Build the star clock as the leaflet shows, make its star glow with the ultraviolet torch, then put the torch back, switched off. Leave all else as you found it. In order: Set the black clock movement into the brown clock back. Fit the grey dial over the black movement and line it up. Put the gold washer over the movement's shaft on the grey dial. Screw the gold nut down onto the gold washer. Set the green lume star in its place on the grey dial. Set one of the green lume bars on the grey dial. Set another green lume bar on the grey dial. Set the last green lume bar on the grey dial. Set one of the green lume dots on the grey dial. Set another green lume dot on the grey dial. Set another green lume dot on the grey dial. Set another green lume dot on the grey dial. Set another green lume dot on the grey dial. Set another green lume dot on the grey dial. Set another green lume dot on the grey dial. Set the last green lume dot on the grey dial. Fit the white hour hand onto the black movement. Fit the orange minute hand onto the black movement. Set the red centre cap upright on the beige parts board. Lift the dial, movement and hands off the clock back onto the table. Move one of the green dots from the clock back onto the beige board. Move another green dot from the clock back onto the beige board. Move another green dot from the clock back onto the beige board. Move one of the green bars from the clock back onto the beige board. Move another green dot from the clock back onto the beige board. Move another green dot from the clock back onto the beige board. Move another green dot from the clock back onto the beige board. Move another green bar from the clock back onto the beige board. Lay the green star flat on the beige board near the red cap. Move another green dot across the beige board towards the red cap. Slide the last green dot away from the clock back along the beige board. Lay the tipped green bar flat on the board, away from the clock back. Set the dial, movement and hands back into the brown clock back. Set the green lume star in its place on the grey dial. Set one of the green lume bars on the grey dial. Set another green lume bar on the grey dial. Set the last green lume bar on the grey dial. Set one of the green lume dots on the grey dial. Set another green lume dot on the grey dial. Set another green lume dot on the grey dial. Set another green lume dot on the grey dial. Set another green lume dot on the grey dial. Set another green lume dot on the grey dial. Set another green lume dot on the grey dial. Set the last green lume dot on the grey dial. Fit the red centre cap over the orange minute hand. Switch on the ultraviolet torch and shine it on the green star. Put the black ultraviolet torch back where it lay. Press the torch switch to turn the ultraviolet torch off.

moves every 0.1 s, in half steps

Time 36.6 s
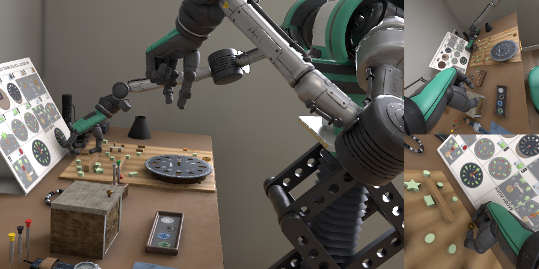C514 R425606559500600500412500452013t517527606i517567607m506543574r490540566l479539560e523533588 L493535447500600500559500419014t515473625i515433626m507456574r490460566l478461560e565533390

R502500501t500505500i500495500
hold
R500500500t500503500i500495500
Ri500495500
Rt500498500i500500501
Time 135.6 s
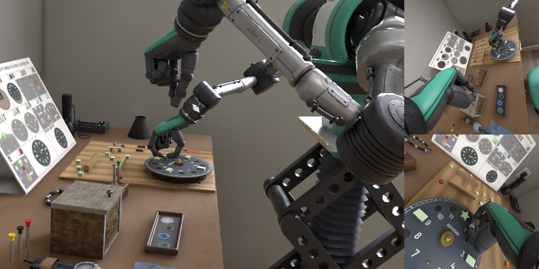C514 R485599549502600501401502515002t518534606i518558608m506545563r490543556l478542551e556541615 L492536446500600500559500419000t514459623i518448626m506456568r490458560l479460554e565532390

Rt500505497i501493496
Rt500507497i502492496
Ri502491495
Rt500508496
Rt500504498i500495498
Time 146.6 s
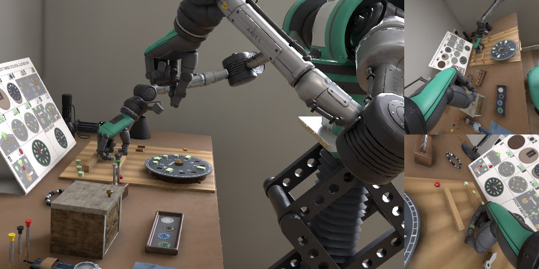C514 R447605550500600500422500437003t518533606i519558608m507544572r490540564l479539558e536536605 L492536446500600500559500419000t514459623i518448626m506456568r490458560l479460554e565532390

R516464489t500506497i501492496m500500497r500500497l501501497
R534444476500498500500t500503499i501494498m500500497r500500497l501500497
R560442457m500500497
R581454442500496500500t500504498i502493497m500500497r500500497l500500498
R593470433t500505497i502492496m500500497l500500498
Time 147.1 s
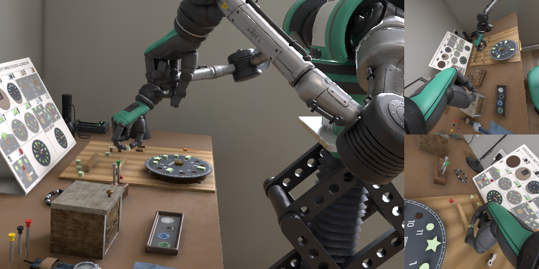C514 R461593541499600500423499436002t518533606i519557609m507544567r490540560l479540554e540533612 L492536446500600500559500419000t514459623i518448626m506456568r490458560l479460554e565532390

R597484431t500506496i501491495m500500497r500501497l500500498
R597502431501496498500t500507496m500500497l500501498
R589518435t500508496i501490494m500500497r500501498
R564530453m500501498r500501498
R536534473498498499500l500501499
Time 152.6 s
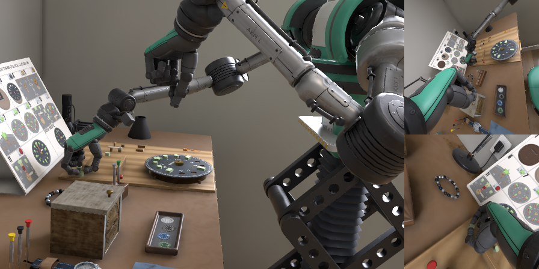C514 R434605515500600500413500452002t518533606i518558608m506543572r490540564l479539558e522539574 L492536446500600500559500419000t514459623i518448626m506456568r490458560l479460554e565532390

R528468501500496500500m500500497r500500497
R557452502500492500500t501509496i502490495m500500497r500500497l501501498
R589450508500486500500m500500497l501501498e531498587
R614460509501480498500m500500497r500500497l500500498
R629472509501478498500m500500497r500500497l500500498
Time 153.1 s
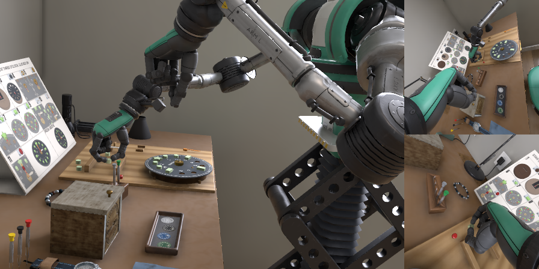C514 R454594517499600500418499442002t518534606i519558608m507543568r490540560l479540554e528539591 L492536446500600500559500419000t514459623i518448626m506456568r490458560l479460554e565532390

R631482508499478497500
R631490508499478497500m500500497r500501497l500501498
R631496508501476498500
R632506507501476498500e550488559
R625516507499478497500m500501498r500501499l500501499e548486551
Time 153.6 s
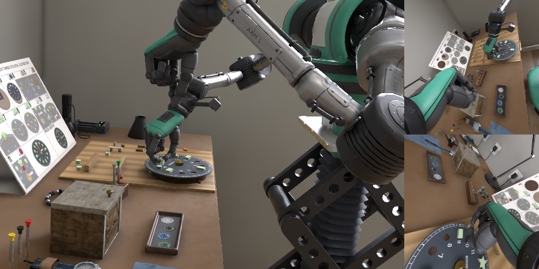C514 R487593519499600500432499427002t518534606i519558608m507543564r490541557l479541552e543538610 L492536446500600500559500419000t514459623i518448626m506456568r490458560l479460554e565532390

R593528506499482497500
R557530502499486497500
R526522500m500501500r499501499
R509510501
hold
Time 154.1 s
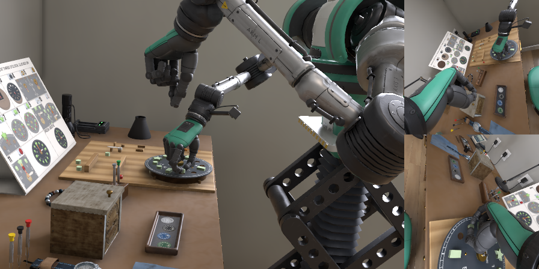C514 R498598519500600500437500422003t518534606i519558608m506545563r490542556l478542551e549538614 L492536446500600500559500419000t514459623i518448626m506456568r490458560l479460554e565532390

hold
R498498499502500497500
R497498498503500492500
R498500499
R500502500
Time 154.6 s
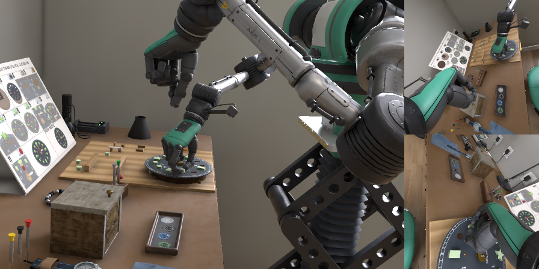C514 R498598519503600501437503422003t518534606i519558608m506545563r490542556l478542551e547538614 L492536446500600500559500419000t514459623i518448626m506456568r490458560l479460554e565532390

R500504500
R500504500
R500506500
R500506500
hold
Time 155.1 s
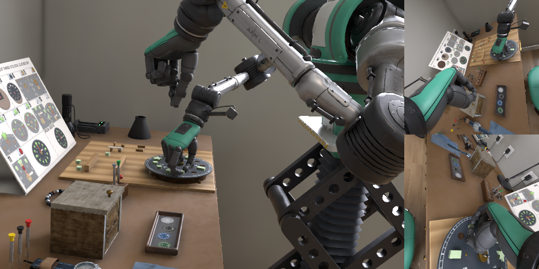C514 R498599519503600501437503422003t518534606i519558608m506545563r490542556l478542551e547538613 L492536446500600500559500419000t514459623i518448626m506456568r490458560l479460554e565532390

hold
Rt500507496i501493496r500501500
R500498500t500502499i500497499r500501500
Rt500499500i500501500r500499500
Rt500498500r500499500
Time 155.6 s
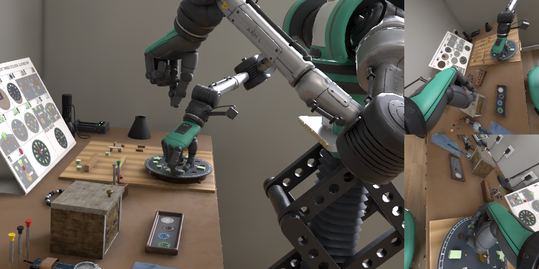C514 R498599519503600501437503422004t518533606i518559608m506545563r490542556l478542551e547538613 L492536446500600500559500419000t514459623i518448626m506456568r490458560l479460554e565532390

R500498500t500497501i500502500
R500494500t500497500i500503500
R502486501t500494501i499507500m500499502r500500501l500499501
R498478503t499497499m500499505r500498503l500500503
R479466515500502500500m500498507r500499506l500499504
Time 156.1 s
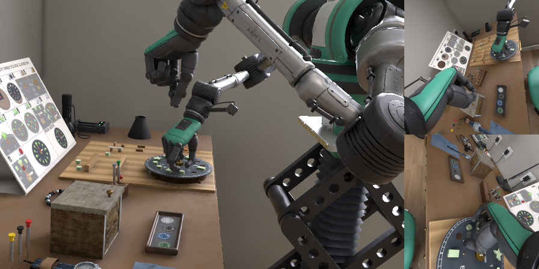C514 R497596520504600501437503422012t518527606i518565608m506544566r490541558l478541553e547537614 L492536446500600500559500419000t514459623i518448626m506456568r490458560l479460554e565532390

R457456532502504501500i500501499m500499507
R433464551501506503500m500500506r500500503l501498504
R416480563499508502500r500500502
R406494569499510502500r500500502l501499503
R405500570499510502500m500500501r500500502
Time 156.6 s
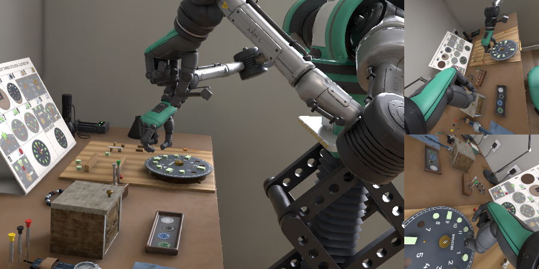C514 R478590534502600501432502427012t517528606i518566607m506544573r490540564l479539558e545531617 L492536446500600500559500419000t514459623i518448626m506456568r490458560l479460554e565532390

R406506569499510502500r500500502l500500502
R406512569499510502500r500500502
R406518569501510503500
R408522570501512503500
R411528567501512503500
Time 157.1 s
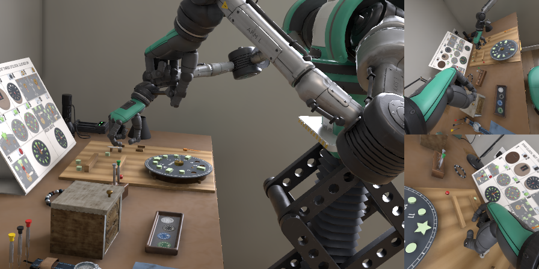C514 R453594552501600500426501433012t517528606i518566607m506543574r490540566l478539560e540531613 L492536446500600500559500419000t514459623i518448626m506456568r490458560l479460554e565532390

R416534563501510503500e467506466
R438538547501508503500e472506469
R462534528501506503500
R484522511
R496508502
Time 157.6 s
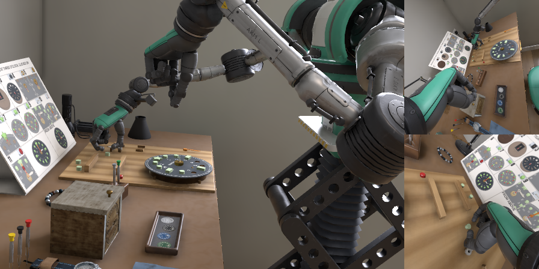C514 R441602561500600500422500437012t517528606i518566607m506543574r490540566l478539560e534533606 L492536446500600500559500419000t514459623i518448626m506456568r490458560l479460554e565532390

hold
R502500501
R500502500t501502500i500498500
R501508498t500505500i500495500
R505516496
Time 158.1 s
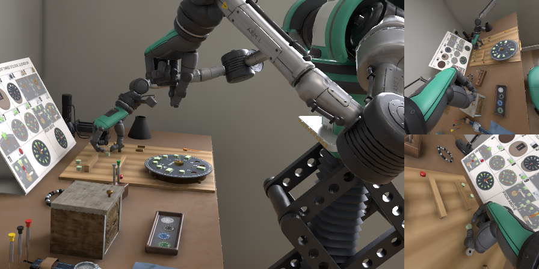C514 R441603561500600500422500437008t517530606i518563608m506543574r490540566l478539560e534533605 L492536446500600500559500419000t514459623i518448626m506456568r490458560l479460554e565532390

R505514496i500495500
R501508498i500495500
R500502500t500502500i500495500
Rt500502500i500495500
Rt501500500i500499499
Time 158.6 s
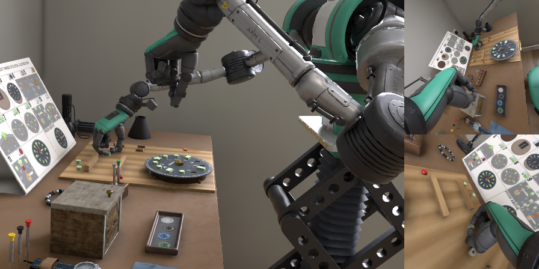C514 R442605560500600500422500437003t517533606i518558609m507543574r490540566l478539560e535534605 L492536446500600500559500419000t514459623i518448626m506456568r490458560l479460554e565532390

Rt501503498i501496497m500500498r500500498l501500498
R500496500t501507496i501493495m500500497r500500497
R503488499t501508496i502492495m500500497l501500497
R522470495500494500500i501491496m500500497r500500497
R546454491500486500500t500504498i501494497m500500497r500500497l501500497
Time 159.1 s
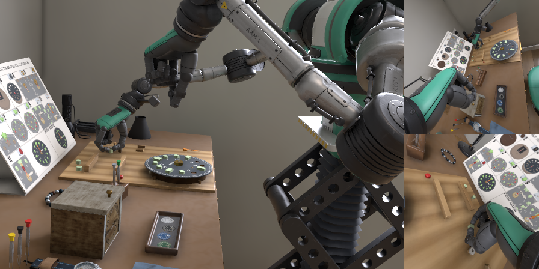C514 R445601560500600500424500435002t518534606i518558608m507544570r490540562l479539557e536533607 L492536446500600500559500419000t514459623i518448626m506456568r490458560l479460554e565532390

R576454483500476500500i501494498m500500497
R597462480500470500500i501494497m500500497r500500497l500500498
R611472477500466500500t500506497i502493496m500500497l500500498
R612478475498464499500t500507496i502492495m500500497r500501497l500500498
R612486475499464497500t500508496i502491495m500500497l500501498
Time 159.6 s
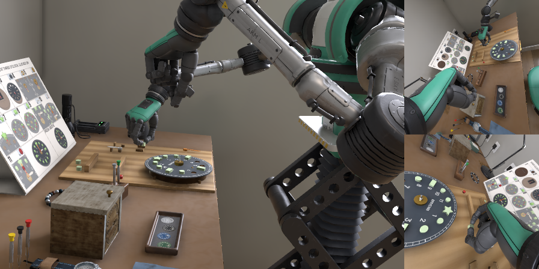C514 R470592554499600500445499417002t518534606i519558608m507544565r490540558l479539553e548528620 L492536446500600500559500419000t514459623i518448626m506456568r490458560l479460554e565532390

R612492475499464497500t500509496i501490495r500501498e542470535
R612496475499464497500m500501498r500501498l500501499
R614502476499466497500i501490494l500501499
R614512476499466497500m500501499r499501499
R606520476501466498500
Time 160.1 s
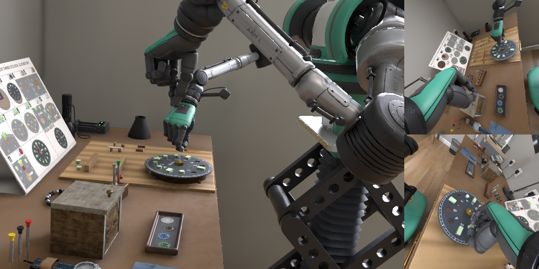C514 R499593548499600500473500404002t517534606i518558609m507545563r490542556l478541551e559521628 L492536446500600500559500419000t514459623i518448626m506456568r490458560l479460554e565532390

R577526482500472500500
R547530489498480499500
R522522495499488497500t501507496i502491495r500501499l500501499
Rt500504497i501494496
Rt500503498i501495497r500501500
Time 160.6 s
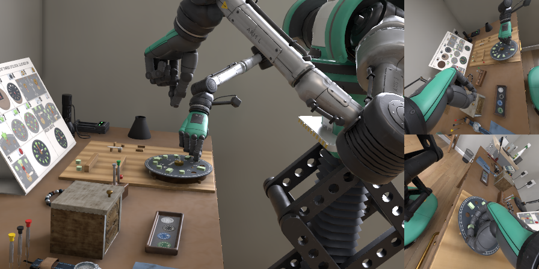C514 R508598546500600500485500401003t518534606i518558609m507545563r490543555l478542551e561521629 L492536446500600500559500419000t514459623i518448626m506456568r490458560l479460554e565532390

Rl501500501
Rm500500501
R501500498498500499500
R502500497498500496500
R501502498
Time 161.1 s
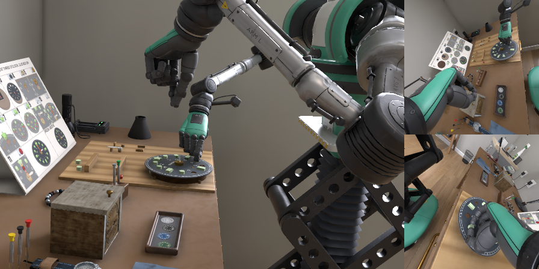C514 R508598546502600499485499401003t518534606i518558609m507545564r490543556l478542551e561522629 L492536446500600500559500419000t514459623i518448626m506456568r490458560l479460554e565532390

hold
R500504500
R500504500
R500506500
hold
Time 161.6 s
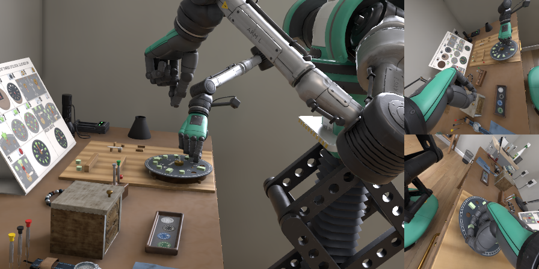C514 R508599546502600499485499401003t518534606i518558608m507545564r490543556l478542551e561522628 L492536446500600500559500419000t514459623i518448626m506456568r490458560l479460554e565532390

R500502500
R500502500t500504498i501494496
Rt500503498i501495497
Rt500504498i501494497
Ri501495497
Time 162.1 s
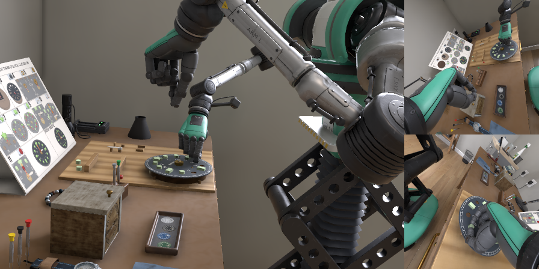C514 R508599546502600499485499401003t518534606i518558608m507545564r490543556l478542551e561522628 L492536446500600500559500419000t514459623i518448626m506456568r490458560l479460554e565532390

Rt500501499i500498499
R500500500t500499500i500501500
Rt500498500
Rt500497501i500502500
R500496500t500497501i500503500
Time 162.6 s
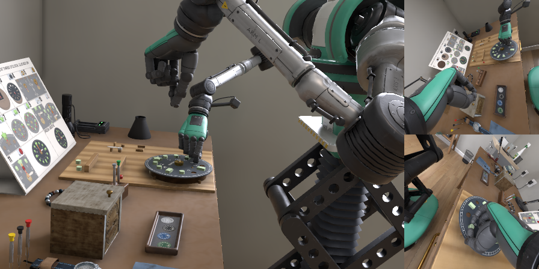C514 R508599546502600499485499401006t518531606i518560608m507545564r490543556l478542551e561522628 L492536446500600500559500419000t514459623i518448626m506456568r490458560l479460554e565532390

R500492500t500494501i499507500m500500502r500499501l500499501
R500486500t500497500m500499505r500498504
R498478499m500498507r500499503l501498504
R479458499501502503500m500499507r500497504l501498506
R454444498501504506500m500500505r500499506
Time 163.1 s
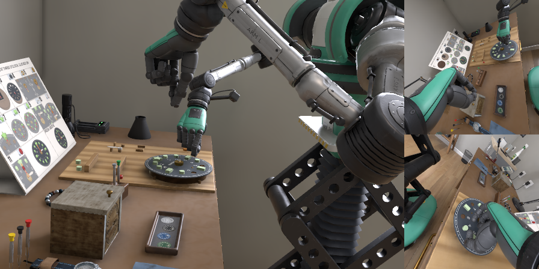C514 R505592546500600499484499401012t518528607i517566608m507543572r490540561l479539556e561521629 L492536446500600500559500419000t514459623i518448626m506456568r490458560l479460554e565532390

R423450492502506508500l500499504
R396466490501508510500m500500502
R381480487503508511500r500500502e439528462
R378490488504508512500r500500501e435524457
R378500488503510514500
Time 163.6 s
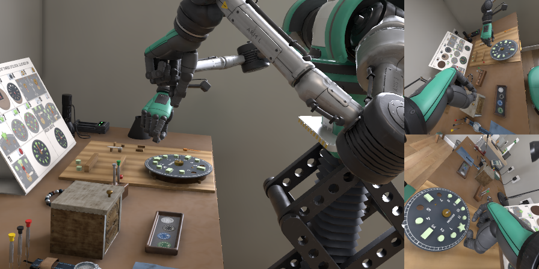C514 R477586543491600502478500403012t518528607i517566608m507543574r490540566l478539559e548526621 L492536446500600500559500419000t514459623i518448626m506456568r490458560l479460554e565532390

R380506489503510514500
R380512489503508514500
R380516489505508515500
R381522487505510515500
R382530489505510515500
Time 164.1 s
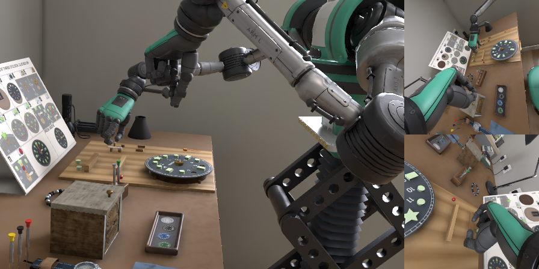C514 R445590540481598506470500405012t518528607i517566608m507543574r490540566l479539559e532532604 L492536446500600500559500419000t514459623i518448626m506456568r490458560l479460554e565532390

R387540489505510515500
R395548491505508515500
R424550493504508512500
R457546497504506509500
R483528501
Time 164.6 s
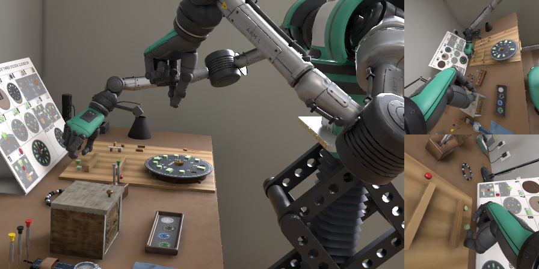C514 R425601538474596510464500407012t518528607i517566608m507543574r490540566l478539559e521534582 L492536446500600500559500419000t514459623i518448626m506456568r490458560l479460554e565532390

hold
hold
R500500500
R500502500t500503500i501497500
R501508498t500505500i501494500
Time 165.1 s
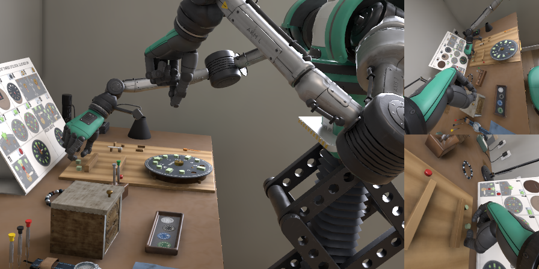C514 R425602538473596510464500407010t518529607i518565608m507543574r490540566l478539559e521534581 L492536446500600500559500419000t514459623i518448626m506456568r490458560l479460554e565532390

R506514499
R506512499i500494500
R502506501i500495500
R500502500t500502500i501494500
R500502500t500503500i501494500
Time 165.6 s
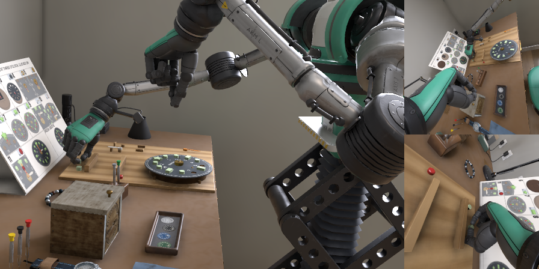C514 R426604538473596510464500407002t518533607i519557609m507543574r490540566l478539559e521535580 L492536446500600500559500419000t514459623i518448626m506456568r490458560l479460554e565532390

Rt500501498i500498498
Rt501505497i501495496m500500498r500501498l500501499
R500498500t501508495i502492494m500500497r500500497l501500497
R501486498t501509495i502491494m500500497r500500497l501501497
R508458498500496500500t501510495i502489494m500500497r500500497e502484532
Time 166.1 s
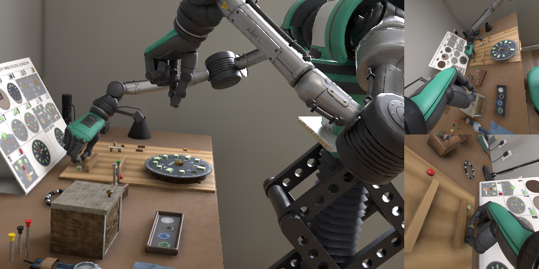C514 R426603538473596510464500407002t518533607i519557609m507543571r490540563l479539556e521535581 L492536446500600500559500419000t514459623i518448626m506456568r490458560l479460554e565532390

R520430498500490500500m500500497r500500497l501501498e505476553
R544416494500482500500m500500497l500500498
R571420488500476500500m500500497r500500497l500500498
R592432484500474500500
R606448481501474498500m500500497r500501497l500501498
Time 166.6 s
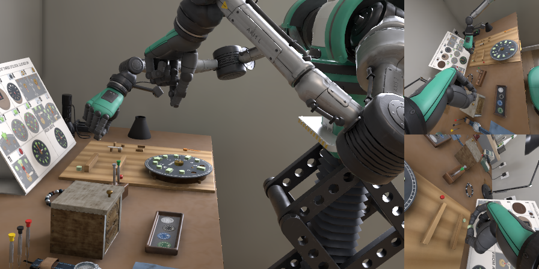C514 R442584535470595506481500402002t518533607i521556609m507543567r490540559l479540554e527530598 L492536446500600500559500419000t514459623i518448626m506456568r490458560l479460554e565532390

R611464479499474497500
R614476479499474497500m500500497r500501498l500501498e542490557
R617488478499472497500e542490550
R619496479499472497500e542492542
R617506478499474497500t502510495m500501499r500501499l500501499e541496537
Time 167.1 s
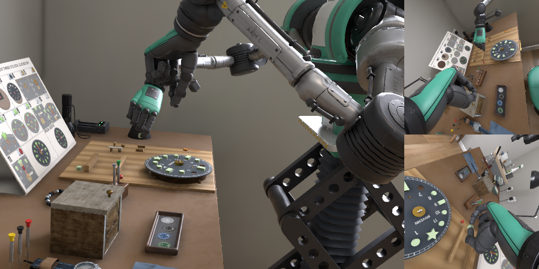C514 R471579529470595499505500400002t518533607i521556609m507543563r490541557l478541552e538528613 L492536446500600500559500419000t514459623i518448626m506456568r490458560l479460554e565532390

R617514478499474497500
R615524477498474499500
R611534479500472500500
R603552481501472498500
R589562482501474498500
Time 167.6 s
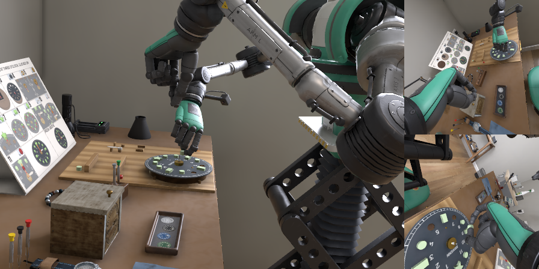C514 R500589524471596492528500404002t518533607i521556609m507544563r490542556l478542551e548529619 L492536446500600500559500419000t514459623i518448626m506456568r490458560l479460554e565532390

R560562487499480497500
R530550493498486499500
R510530499
hold
hold
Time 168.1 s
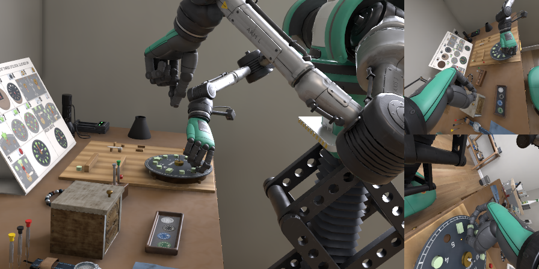C514 R506597523473596489536500407002t518533607i521556609m507544563r490542556l478542551e550533618 L492536446500600500559500419000t514459623i518448626m506456568r490458560l479460554e565532390

hold
R501500498493500500500
R501502498487500502500
R502502501489500503500
R499502502
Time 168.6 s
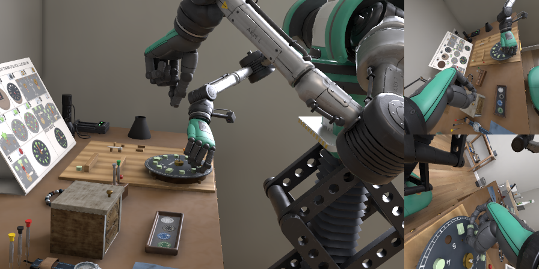C514 R506598522472594483536494407002t518533607i521556609m507544563r490542556l478542551e552533619 L492536446500600500559500419000t514459623i518448626m506456568r490458560l479460554e565532390

R500502500t503510494m500501500r499501500
R500504500
R500506500
R500506500
hold
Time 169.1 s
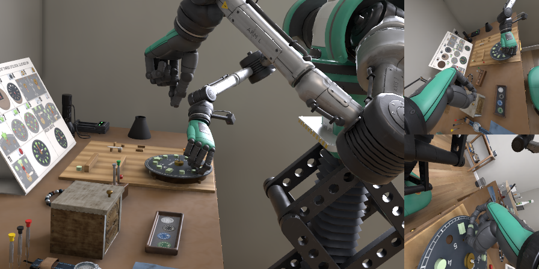C514 R506599522472594483536494407003t519533607i521557609m507545563r490543556l478542551e552533619 L492536446500600500559500419000t514459623i518448626m506456568r490458560l479460554e565532390

hold
Rt501505498i499494497
Rt501500500i500499500
R500500500t500499500i500501500
Rt500498500i501502500
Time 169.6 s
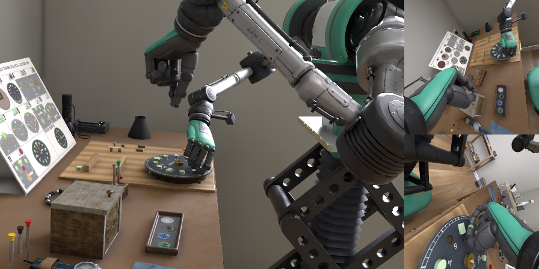C514 R506599522472594483536494407003t520533607i521557609m507545563r490543556l478542551e552533619 L492536446500600500559500419000t514459623i518448626m506456568r490458560l479460554e565532390

R500496500t500497500i501503500
R500492500t500497500i501504500
R500484500t499494500i499509499m500499504r500499502l500498503
R496478500t498497500i497507499m500498507r500498506l500499503
R471464501502502501500m500498507r500499505l501498506
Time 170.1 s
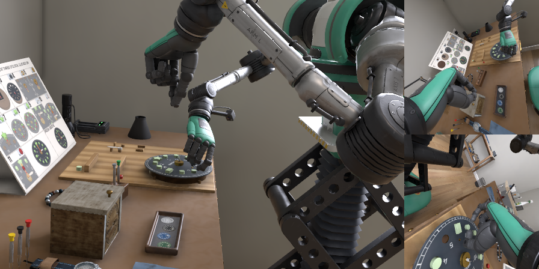C514 R505595522471594483536494407013t518527607i519566608m507544568r490541560l478541554e552532620 L492536446500600500559500419000t514459623i518448626m506456568r490458560l479460554e565532390

R442452502502506501500t499501500m500500506l501500503
R409458503501510503500i499500500m499500505r500500502l500500503e459492479
R385476504501512503500r500500502l500500502
R373490504501514503500
R370498505502514504500m500500501r500500502
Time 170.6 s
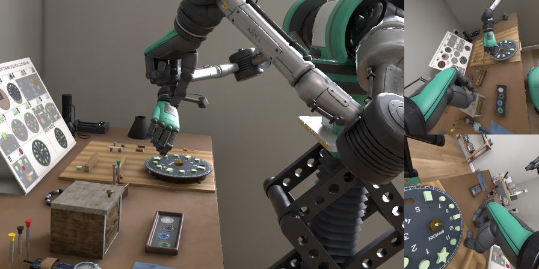C514 R478588523468594487527496404012t518528607i518567608m506543574r490541563l478540558e541532613 L492536446500600500559500419000t514459623i518448626m506456568r490458560l479460554e565532390

R369504503502514504500l501500501
R370510505502514504500r500500502
R370518505502516504500e442502427
R373524504504516505500r500499501l500499501e442496419
R383532503504514505500
